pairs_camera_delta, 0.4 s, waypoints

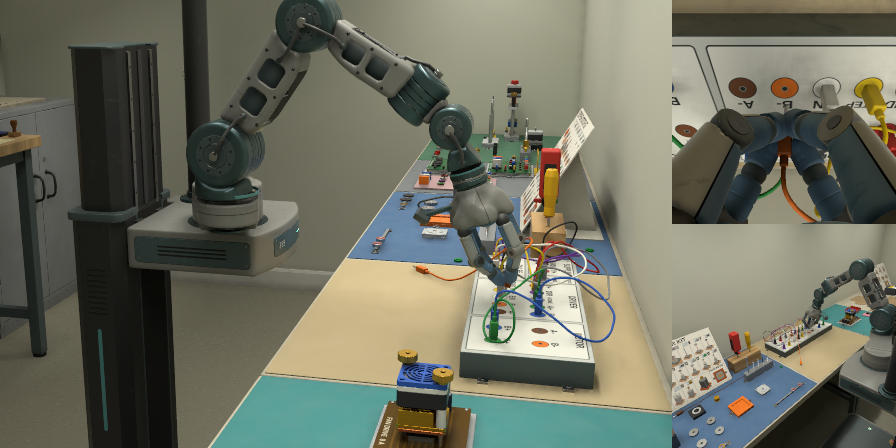R 278 83 1431, 34 93 16, 80 -37 48, 6, tips 0 -7 159, 10 0 160, 0 18 157, -17 0 157. Base. Camera 525, 1 -97 -24

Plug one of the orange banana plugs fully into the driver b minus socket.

position x=-15 y=+12 z=+5 rotation rx=-2.1 ry=+2.7 rz=-10.2 grip=-6 thumb thumb_x=+0 thumb_y=+17 thumb_z=-11 index index_x=-28 index_y=+0 index_z=-18 middle middle_x=+0 middle_y=-22 middle_z=-12 ring ring_x=+20 ring_y=+0 ring_z=-11 | base forward=+0 left=+0 turn_left=+0.0
